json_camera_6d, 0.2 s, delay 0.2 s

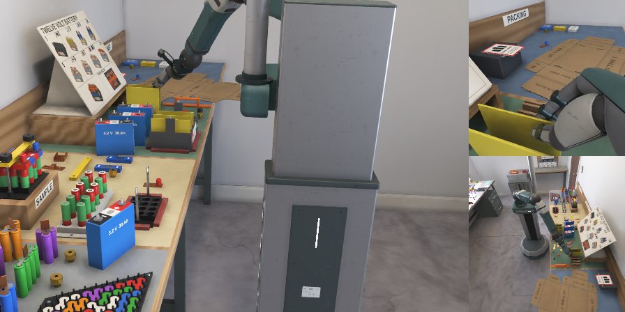R -298 -251 1986, -70 65 29, 5 -36 93, 0, tips 16 40 124, 22 53 125, 4 53 125. Base. Camera 1431, 4 -93 -37
{"arm": {"position": [-0.298, -0.251, 1.986], "rotation": [-0.711, -0.667, -0.224, 0.048, -0.364, 0.930], "gripper": 0.000, "thumb": [0.016, 0.040, 0.124], "index": [0.022, 0.053, 0.125], "middle": [0.004, 0.053, 0.125]}, "base": [0.000, 0.000, 0.000]}

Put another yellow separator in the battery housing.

{"arm": {"position": [-0.298, -0.263, 1.981], "rotation": [-0.710, -0.667, -0.225, 0.047, -0.364, 0.930], "gripper": 0.000, "thumb": [0.017, 0.056, 0.117], "index": [0.020, 0.040, 0.120], "middle": [0.004, 0.048, 0.122]}, "base": [0.000, 0.000, 0.000]}
